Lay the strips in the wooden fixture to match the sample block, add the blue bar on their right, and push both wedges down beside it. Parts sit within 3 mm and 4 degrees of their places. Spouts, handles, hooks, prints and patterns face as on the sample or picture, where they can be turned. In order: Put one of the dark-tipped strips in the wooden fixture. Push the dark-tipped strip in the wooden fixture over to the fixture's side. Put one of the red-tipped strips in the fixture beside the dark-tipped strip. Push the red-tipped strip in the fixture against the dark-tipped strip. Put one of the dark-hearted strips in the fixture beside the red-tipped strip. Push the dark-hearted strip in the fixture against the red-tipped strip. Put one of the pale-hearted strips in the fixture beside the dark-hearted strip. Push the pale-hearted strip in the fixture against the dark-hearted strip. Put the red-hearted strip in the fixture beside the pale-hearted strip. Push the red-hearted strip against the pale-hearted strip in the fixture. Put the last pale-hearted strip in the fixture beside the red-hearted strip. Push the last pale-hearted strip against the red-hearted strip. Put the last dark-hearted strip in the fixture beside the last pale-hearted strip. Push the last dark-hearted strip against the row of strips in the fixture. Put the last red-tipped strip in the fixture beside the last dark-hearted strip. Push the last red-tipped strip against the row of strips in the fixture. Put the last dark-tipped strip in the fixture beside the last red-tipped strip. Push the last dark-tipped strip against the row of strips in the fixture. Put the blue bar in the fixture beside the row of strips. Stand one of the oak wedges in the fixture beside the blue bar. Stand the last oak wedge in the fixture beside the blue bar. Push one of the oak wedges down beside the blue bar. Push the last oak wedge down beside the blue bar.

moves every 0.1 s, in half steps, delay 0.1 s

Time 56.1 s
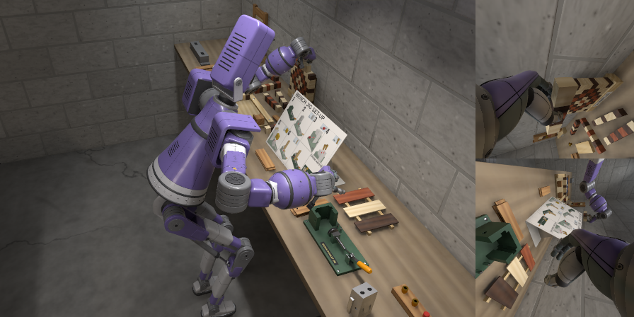C536 R588731530574562526467500595044t515517625i524576625m506576625r490540566e496686467 L579703739470569566409500459021t515472624i524436626m506436625r490457556e513713698

B501533501
B500532501
B500531500
B501529500
B501527500
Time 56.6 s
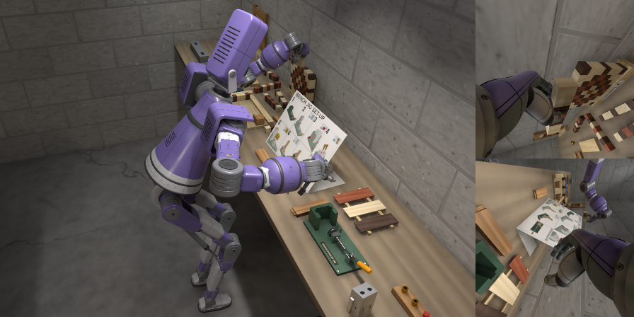C536 R583731546574562526467500595044t515517625i524576625m506576625r490540566e491686484 L574703755470569566409500459021t515472624i524436626m506436625r490457556e508713714

B501526500
B500524500
B500522500
B500520500
B501518500
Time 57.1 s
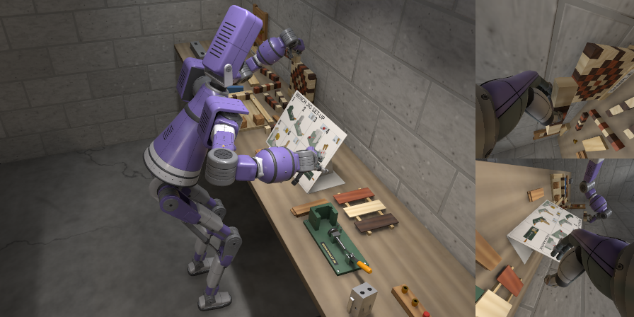C536 R579731558574562526467500595044t515517625i524576625m506576625r490540566e487686497 L570703767470569566409500459021t515472624i524436626m506436625r490457556e504713727

B501517500
B500515500
B500512500
B500510500
B500508500
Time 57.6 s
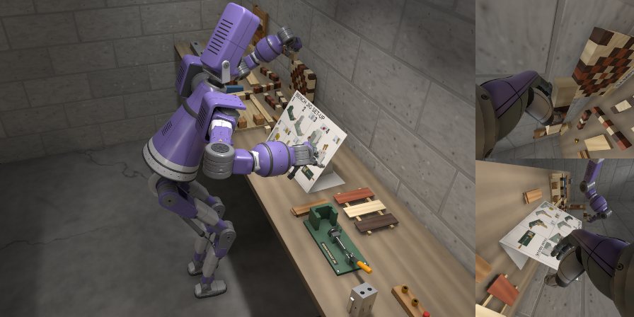C536 R577731566574562526467500595044t515517625i524576625m506576625r490540566e485686505 L568703775470569566409500459021t515472624i524436626m506436625r490457556e501713735

B500506500
B500504500
hold
hold
hold
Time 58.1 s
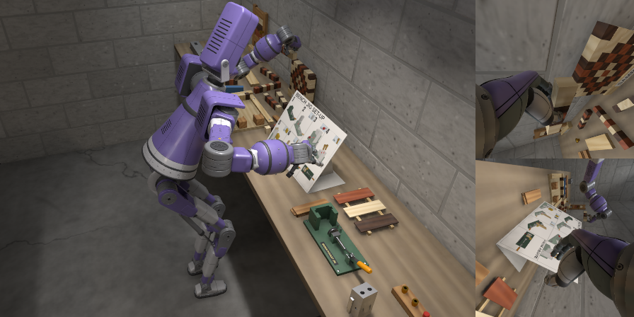C536 R576731568574562526467500595044t515517625i524576625m506576625r490540566e484686507 L567703777470569566409500459021t515472624i524436626m506436625r490457556e500713738

L494506498500506500500
L486516497500514500500
L478526497500522500500
L470534496500530500500
L464538494500534500500
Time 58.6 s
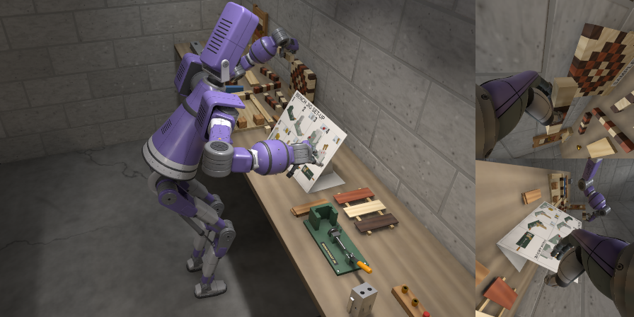C536 R576731568574562526467500594044t515517625i524576625m506576625r490540566e484686507 L564707776479568570404500471021t515472624i524436626m506436625r490457556e495716740

L462540494497536501500
L460542493497538501500
L458542492500538500500
L454542493500536500500
L452542492497536501500
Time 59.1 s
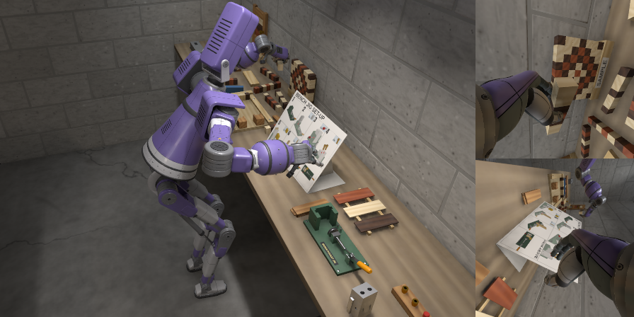C536 R576731568574562526467500594044t515517625i524576625m506576625r490540566e484686507 L555718774503568573400500504021t515472624i524436626m506436625r490457556e473725747

L452540492497536501500
L450542492499538502500
L449542489500538500500e399502492
L447542489498536499500e417524477
L442542489497536501500e432544465
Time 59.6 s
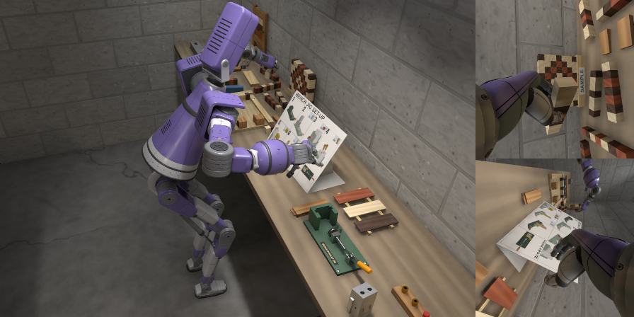C536 R576731568574562526467500594044t515517625i524576625m506576625r490540566e484686507 L543729771527569567407500538021t515472624i524436626m506436625r490457556e444725748

L438542490499536502500
L434544491499536502500
L428544489499536502500
L423544485499538502500
L419544484499538502500i499510497
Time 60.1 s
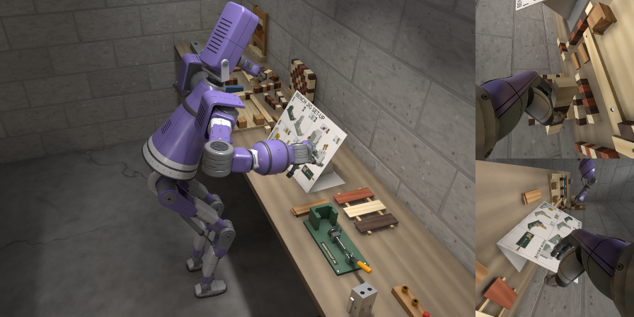C536 R576731568574562526467500594044t515517625i524576625m506576625r490540566e484685507 L527740767547569555425500566021t515472624i524436626m506436625r490457556e428737737

L417544483499536502500
L413546482499536502500
L411546481497538501500
L418546481497538501500
L423550483499534502500
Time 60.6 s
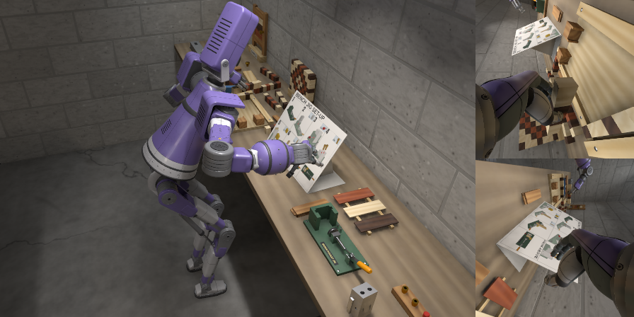C536 R576731568574562526467500594044t515517625i524576625m506576625r490540566e484685507 L505751762563569536451500587021t515472624i524436626m506436625r490457556e417744724

L434552484499530504500
L455550489499520504500
L477542494499510502500
L492526497499504502500
hold
